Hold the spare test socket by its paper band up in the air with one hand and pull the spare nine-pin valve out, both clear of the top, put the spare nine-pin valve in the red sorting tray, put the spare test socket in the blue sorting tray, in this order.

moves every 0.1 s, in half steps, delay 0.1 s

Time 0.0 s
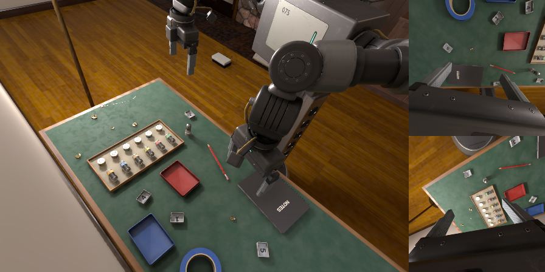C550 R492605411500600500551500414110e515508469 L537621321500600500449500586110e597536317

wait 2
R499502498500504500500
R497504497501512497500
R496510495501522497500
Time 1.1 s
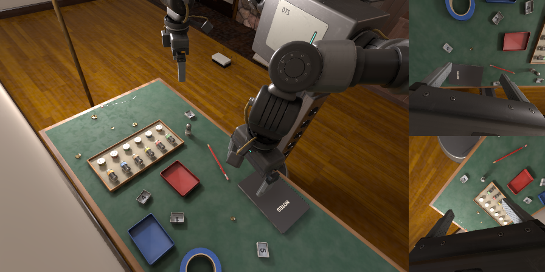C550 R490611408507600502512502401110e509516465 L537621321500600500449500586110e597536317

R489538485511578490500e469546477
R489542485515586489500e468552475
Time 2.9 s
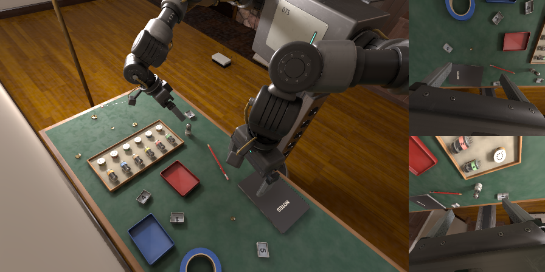C550 R489651400556583504456526586110e491567449 L537621321500600500449500586110e597536317

R509532503532546489500e501540496
R509526501527540491500
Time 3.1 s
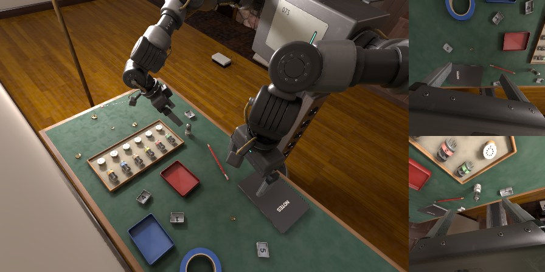C550 R490656401560580503477514596110e491573448 L537621321500600500449500586110e597536317

R507520502521530493500
R504514501516522497500
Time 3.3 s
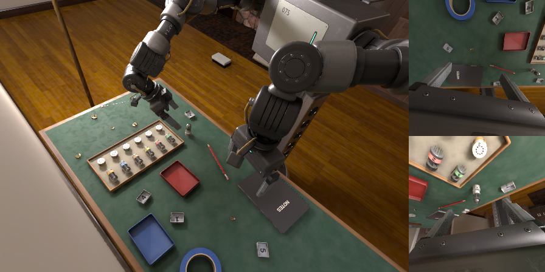C550 R491658401563578502490506599110e491576448 L537621321500600500449500586110e597536317

R503510501509514497500
hold
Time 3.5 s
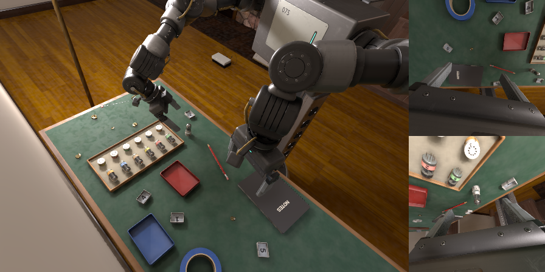C550 R491659401564577501497501600110e491577448 L537621321500600500449500586110e597536317

R501502502502502499500
hold
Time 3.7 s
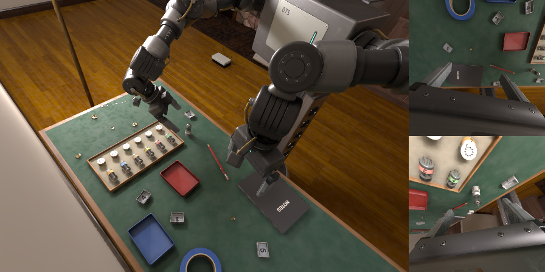C550 R491660401564577501499500600110e491578448 L537621321500600500449500586110e597536317

hold
R515512499500500500468
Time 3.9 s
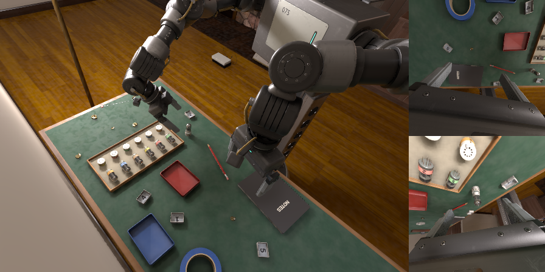C550 R491660401564577501499500600110e491578448 L537621321500600500449500586110e597536317

R530528501500500500460
R540542501500500500460
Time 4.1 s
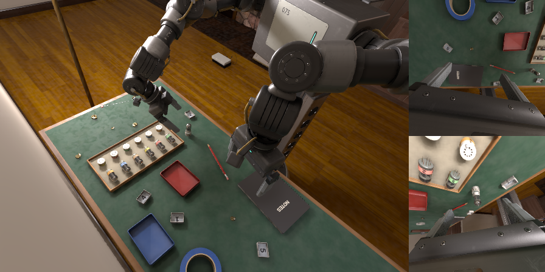C550 R492660401564577501499500600110e491578448 L537621321500600500449500586110e597536317

R541544503498500501460
R537540503498500501460
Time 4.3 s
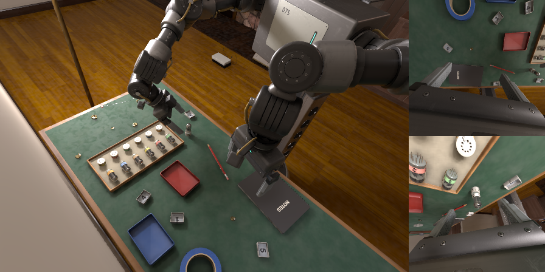C550 R496664401564577501499500600095e490580449 L537621321500600500449500586110e597536317

R530534503500500500460
R517520501500500500470
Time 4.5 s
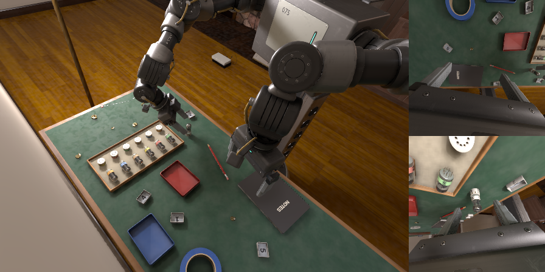C550 R499668401564577501499500600066e489583451 L537621321500600500449500586110e597536317

hold
hold
